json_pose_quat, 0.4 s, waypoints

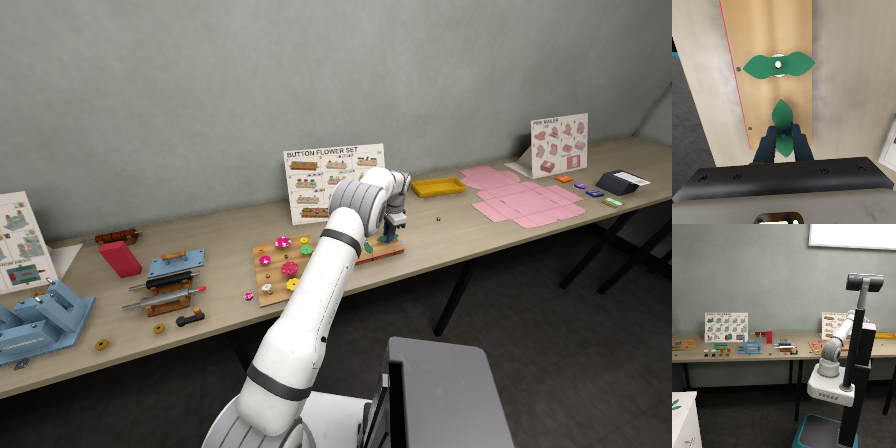R -166 -667 49, 0 0 -100, 46 -89 0, 22. Base. Head -82 39. Camera -66 65 684, 10 -77 -63, -99 -13 0
{"arm": {"position": [-0.166, -0.667, 0.049], "rotation": [0.002, -0.972, -0.235, -0.002], "gripper": 0.022}, "base": [0.000, 0.000, 0.000], "head": [-1.439, 0.683]}

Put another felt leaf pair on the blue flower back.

{"arm": {"position": [-0.166, -0.667, 0.038], "gripper": 0.015}}
